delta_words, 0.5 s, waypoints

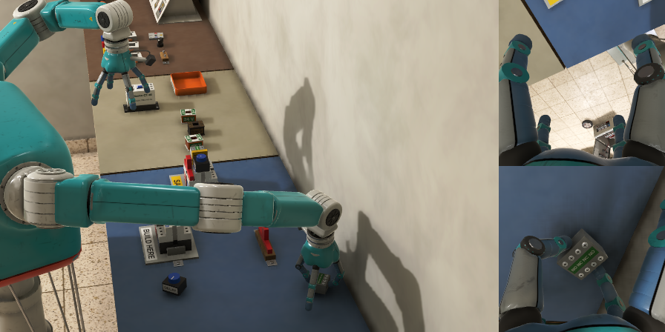R 164 1134 1431, 5 99 13, 94 0 -33, 35, tips 0 -24 123, 96 0 109, 0 25 123, -96 0 108. L -330 870 1861, 0 100 0, 53 0 -85, 126, tips 0 73 123, 73 0 123, 0 -73 123, -73 0 123. Base. Camera 1162, 0 50 86, 100 0 0

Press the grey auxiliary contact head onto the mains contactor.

R down 3 tipaway 0 close 19t500532479i495500504m500457465r506500505 L right 0 tipaway 0 B500500500
